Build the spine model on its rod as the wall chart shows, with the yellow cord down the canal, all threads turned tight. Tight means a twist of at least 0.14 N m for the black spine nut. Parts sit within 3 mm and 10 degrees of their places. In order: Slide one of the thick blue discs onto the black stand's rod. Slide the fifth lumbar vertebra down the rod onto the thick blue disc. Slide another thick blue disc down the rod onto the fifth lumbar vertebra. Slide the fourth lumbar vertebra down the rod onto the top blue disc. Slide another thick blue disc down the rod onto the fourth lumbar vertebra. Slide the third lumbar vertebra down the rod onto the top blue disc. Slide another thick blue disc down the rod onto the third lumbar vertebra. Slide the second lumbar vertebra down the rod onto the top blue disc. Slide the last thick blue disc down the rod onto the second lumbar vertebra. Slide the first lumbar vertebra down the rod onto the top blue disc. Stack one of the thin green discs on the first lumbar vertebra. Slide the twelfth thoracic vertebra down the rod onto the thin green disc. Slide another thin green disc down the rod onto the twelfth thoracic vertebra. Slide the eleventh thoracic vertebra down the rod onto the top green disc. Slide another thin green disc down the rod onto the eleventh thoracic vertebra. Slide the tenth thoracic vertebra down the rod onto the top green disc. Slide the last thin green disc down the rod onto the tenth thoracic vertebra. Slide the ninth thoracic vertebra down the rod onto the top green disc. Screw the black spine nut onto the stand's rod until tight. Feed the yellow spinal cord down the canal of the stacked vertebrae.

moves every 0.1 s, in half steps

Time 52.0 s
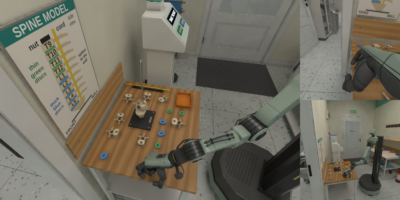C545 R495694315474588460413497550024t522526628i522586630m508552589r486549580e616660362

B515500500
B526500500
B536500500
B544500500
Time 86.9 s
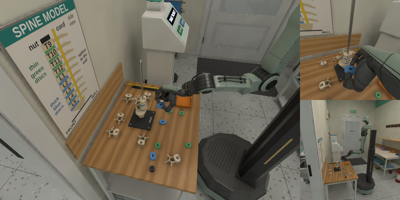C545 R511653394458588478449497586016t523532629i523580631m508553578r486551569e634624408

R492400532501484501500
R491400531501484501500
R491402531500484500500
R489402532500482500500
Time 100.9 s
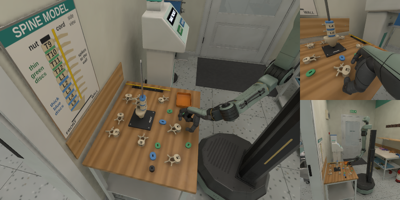C545 R545692390448583480460497592035t520519635i521594636m508552589r487548580e659624419

R504502499496498510500
hold
hold
R484510507500502500500
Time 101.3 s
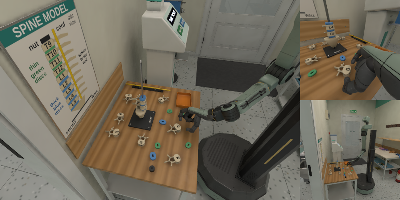C545 R545692391446581479460497591035t520519635i521594636m508552589r487548580e661624421

R467522512
R464534512
R471542511500502500500
R486538505
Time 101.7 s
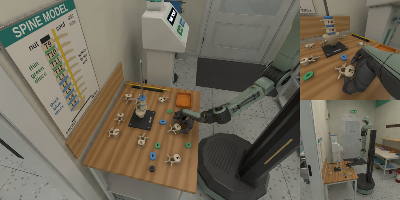C545 R538700393445581479461497592035t520519635i521594636m508552589r487548580e655625416

R497530500t501502497i501498497
R501520501t501505494i501495494
R500508500t502509495i502492495
R500502500t501504496i501496497
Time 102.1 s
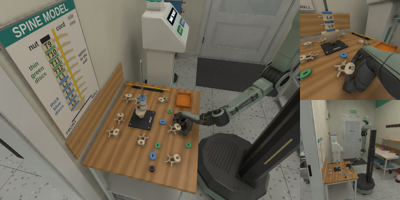C545 R538704393445581479461497592027t522524630i522589631m508552589r487548580e653625415

Rt500498502i500501500
Rt499500502i500498500m500500499r500500499
Rt499504502i500495499m500500496r500500496
Rt500507499i501493498
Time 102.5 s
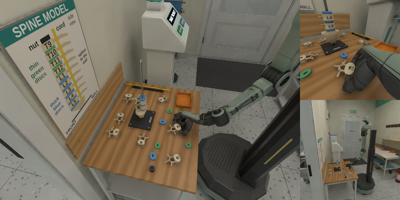C545 R538704393445581479461497592027t521524632i522588631m508552587r487548577e653625415

Rm500500496r500500496
Rt501507495i501493497m500500496r500500497
Rm500500496r500500497
R500498500m500500496r500501497
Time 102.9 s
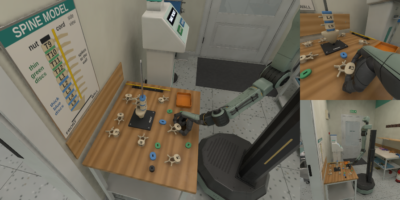C545 R538704393445581479461497592027t521524629i522587630m508552582r487548573e653625415

R500488500t501507498m500500496r500501497
R500474500
R500456500m500500497r500501497
R500438500
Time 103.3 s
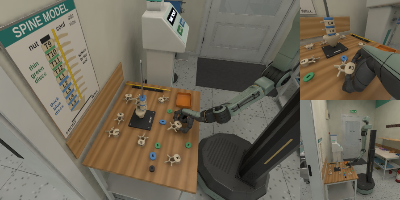C545 R538696393445581479461497592027t522524629i522587630m508552578r486550570e655625416

R493420501499502501500m500501498r500501497
R483404502500506503500
R477400502500510503500
R472402502500510503500
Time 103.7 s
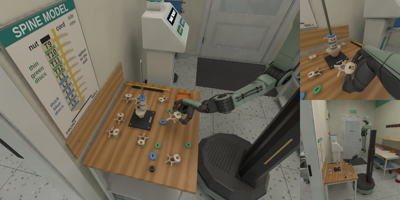C545 R534675394443580482466497594027t522524629i522587630m508553576r486551568e657625417

R467402504498512504500
R466400505498514504500
R466402508501514504500
R463402508501512504500
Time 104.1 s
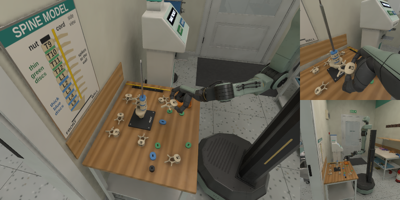C545 R526653395439578487475497597027t522524629i522587630m508553576r486551567e649625413

R462402506498514504500
R463402508498514504500
R463404508501514504500
R462404509501514504500
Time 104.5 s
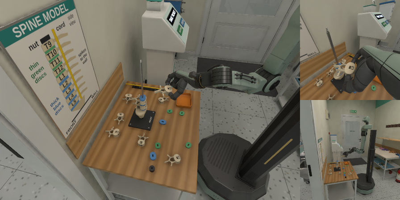C545 R518631397436576493486496599027t522524629i522587630m508553576r486551567e636624407

R460404510500516503500
R459404512500516503500
R456406515500516503500
R453408517500518503500
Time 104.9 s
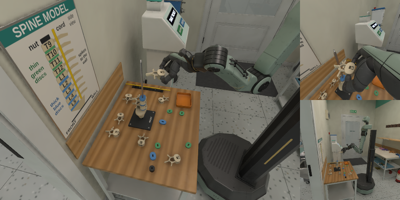C545 R508609401434575501498497600027t522524629i522587630m508553576r486551567e618619399

R447412523500520500500
R441422528500522497500
R433444534497524494500
R430468537497524491500
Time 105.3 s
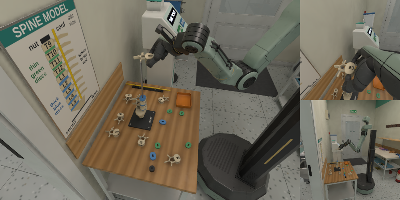C545 R495595408438577511516498599027t522524629i522587630m508553576r486551567e596608393

R441488531497520491500
R461498520496514493500
R481500510
R496500501500502500500
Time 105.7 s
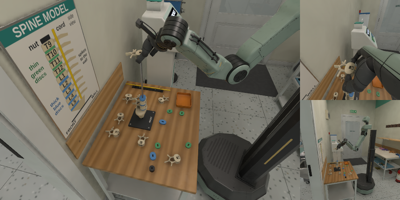C545 R487594412442580515524499597027t522524629i522587630m508553576r486551567e584600393

R503500500
hold
R500502500
R500508500501498501500
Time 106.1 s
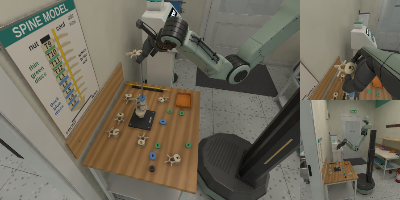C545 R487595412442580516525499597027t522524629i522587630m508553576r486551567e584600393

R501514501
R501514501
R500512500
hold
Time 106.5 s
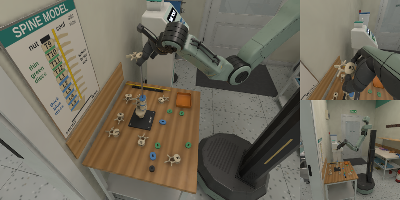C545 R487598412442580516524498597027t522524629i522587630m508553576r486551567e586601393

R500502500
hold
hold
R500510500
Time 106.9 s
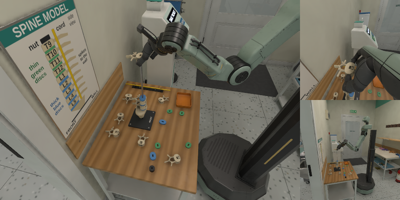C545 R487598412442580516524498597027t522524629i522587630m508553576r486551567e586601393

R500522500
R500528500
R500532500
R500548500
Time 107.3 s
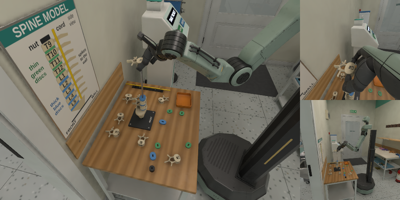C545 R487605412442580516524498597027t521524629i522587630m508553576r486551567e589603394

R500568500
R500580500
R500586500
R500588500
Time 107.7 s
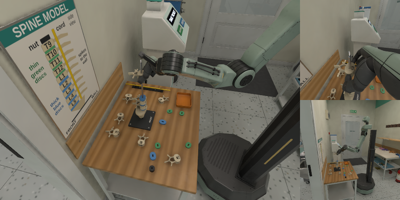C545 R487624412442580516524498597027t521524629i522587630m508553576r486551567e594607396

R500588500
R500586500
R500586500
R500582500
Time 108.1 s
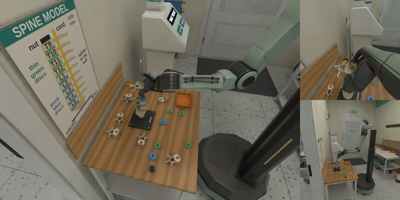C545 R487643412442580516524498597027t521524629i522587630m508553576r486551567e598610397

R500574500
R500556500
R500538500t501505499i501495499r500501500
R500520500t500502500i500498500
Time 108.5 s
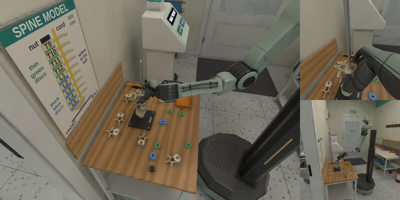C545 R487655412442580516524498597027t521524629i522588630m508553576r486551567e599611397

R500508500t500499500i500501500r500499500
Rr500499500
Rt500499500
Rt500499500i500501501
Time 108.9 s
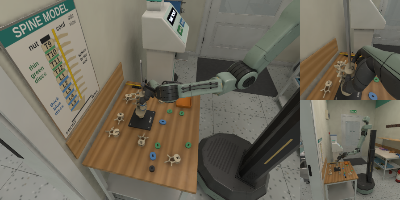C545 R487655412442580516524498597029t521523630i522589630m508553576r486550567e599611397

Rt498497502i499502503
Rt498497503i499503504
Rt499497502i499501502m500500501r500500501
R504500499t501499501m500499506r500499506
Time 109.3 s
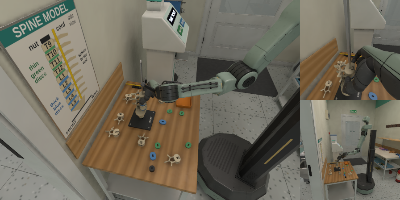C545 R487655412442580516524498597034t520520632i521592633m508553577r486550568e599611397

R520492498t501500500m500498509r500499508
R538486491t502503496i501499497m500499512r500498511
R554492484t501506496i501495497r500499507
R564510480500500497500
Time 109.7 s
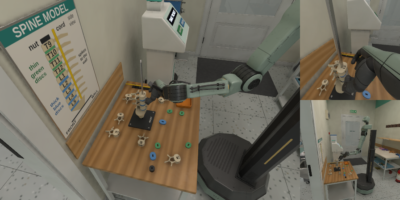C545 R497654409442580516524498597027t522524629i522589631m508552589r487548579e606614398

R561540480500498494500t500502500i500499500m500501501
R553568480499498493500t500501500i500499499m500500499
R546582481499498493500t500498500i500499500m500501500
R541584480500498492500t500502500
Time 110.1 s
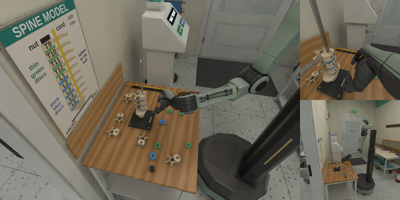C545 R509669405446583514522498597026t522524628i522587630m508553589r487548579e615618399

R541586482499498490500t500503500i500498500m500500499
R539584482497498491500t501501500i500499500m500499500
R536580485497498491500t501501500
R533572485497496491500m500500501
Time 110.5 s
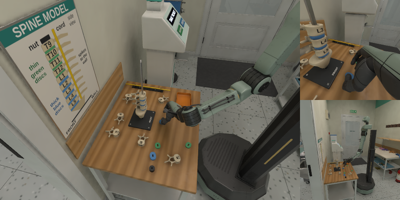C545 R517688401451586513521497598023t522526629i522586630m508552589r487548579e618619398

R526556489
R517536495499498496500
R509518497
hold
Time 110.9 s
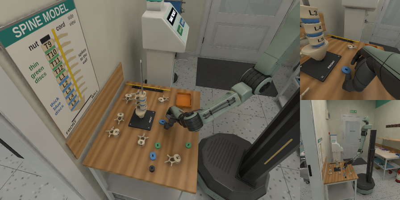C545 R521695400453587512519497598023t523527629i522586630m508552590r487548579e618619398

hold
hold
R490510513500502500500
R481524526500504500500
R480536528500504500500
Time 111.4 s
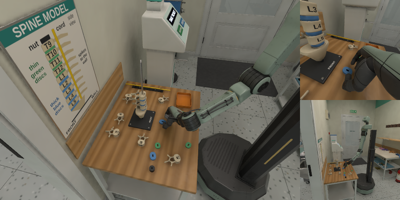C545 R519697403453588512521497598023t523527629i522586630m508552590r487548579e615618397

R484540521500504500500
R493536513
R500528503t500502500i500498500
R501516499t500505500i501495500
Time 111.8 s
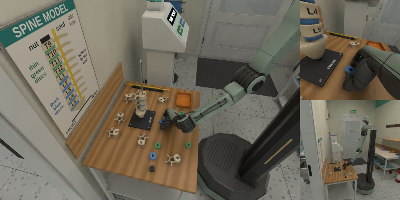C545 R516706406453587513523497597023t523527629i522585630m508552590r487548579e608615396

R501506499t500509500i501492500
Rt500509500i501495500
Rt500502500i499500500
Rt500498499i500498499m500500498r500500499
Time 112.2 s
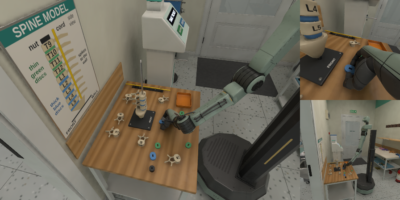C545 R517706405453588513522497597015t523533629i523582631m508552590r487548579e608615395

Rt500499498i501496498m500499496r500500496
R499502501
Rt500502499i501496499m500500496r500500496
R500500500i500497500m500500496r500500497
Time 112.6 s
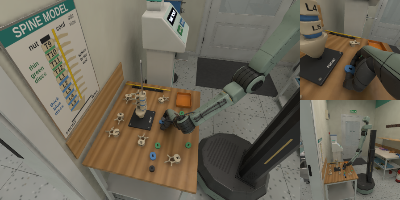C545 R516706405454588513522497597016t523531628i523580630m508552586r487548575e608615395

Rm500500496r500501497
R500498500i500498499m500501497
R500490500r500501499
R500478500m500501500
